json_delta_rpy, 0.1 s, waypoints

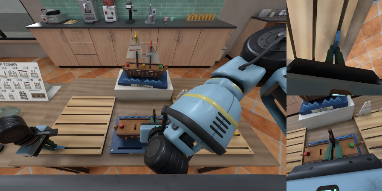R 385 -47 166, 77 0 -63, 1 -100 0, 7. L 322 447 19, 0 1 -100, -100 0 0, 7. Base. Head 0 47. Camera 178 0 545, 68 0 -73, 0 -100 0

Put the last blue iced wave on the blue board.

{"right": {"position": {"x": -0.5, "y": 0.0, "z": -9.0}, "rotation": {"roll": 0.0, "pitch": 0.5, "yaw": 0.0}, "grip": 0.00}, "left": {"position": {"x": -0.1, "y": 0.0, "z": 0.1}, "rotation": {"roll": 0.0, "pitch": -0.1, "yaw": 0.0}, "grip": 0.00}, "base": {"forward": -0.1, "left": 0.2, "turn_left": 0.0}, "head": {"pan": -0.5, "tilt": 0.0}}
